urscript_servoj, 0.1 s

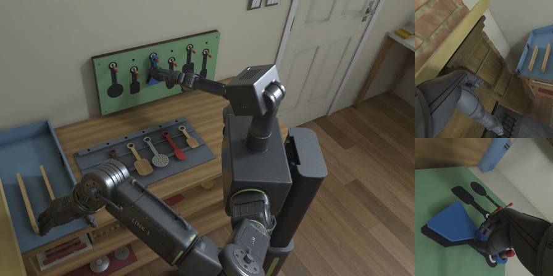R joints -38 57 38 81 21 9 -46, 409 -737 245, 51 -86 -3, 86 52 -1, 14, tips 11 26 104, 19 52 105, 5 52 105, -9 36 47, -18 35 43. L joints 158 53 -131 96 107 -74 35, 505 290 547, 0 0 -100, -100 0 0, 81, tips 13 10 103, 18 -89 104, 3 -90 105, -11 -90 102, -24 -88 86. Torso joints 773. Base. Camera 281 711 1276, -8 -70 -71, -99 1 10
servoj([-0.6584, 0.9903, 0.6674, 1.4109, 0.3705, 0.1575, -0.8035]) # right
rq_move(212) # right
set_thumb([0.011, 0.026, 0.104]) # right
set_index([0.019, 0.052, 0.105]) # right
set_middle([0.005, 0.052, 0.105]) # right
set_ring([-0.009, 0.036, 0.047]) # right
set_little([-0.018, 0.035, 0.043]) # right
servoj([2.7554, 0.9186, -2.2812, 1.6810, 1.8701, -1.2849, 0.6070]) # left
rq_move(0) # left
set_thumb([0.013, 0.010, 0.103]) # left
set_index([0.018, -0.089, 0.104]) # left
set_middle([0.003, -0.090, 0.105]) # left
set_ring([-0.011, -0.090, 0.102]) # left
set_little([-0.024, -0.088, 0.086]) # left
set_torso([0.773])
set_base([0.000, 0.000, 0.0000])

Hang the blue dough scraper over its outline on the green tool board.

servoj([-0.6494, 0.9886, 0.6588, 1.4036, 0.3687, 0.1625, -0.8056]) # right
rq_move(255) # right
set_thumb([0.011, 0.038, 0.100]) # right
set_index([0.019, 0.047, 0.104]) # right
set_middle([0.005, 0.045, 0.103]) # right
set_ring([-0.009, 0.036, 0.046]) # right
set_base([0.000, 0.000, 0.0001])
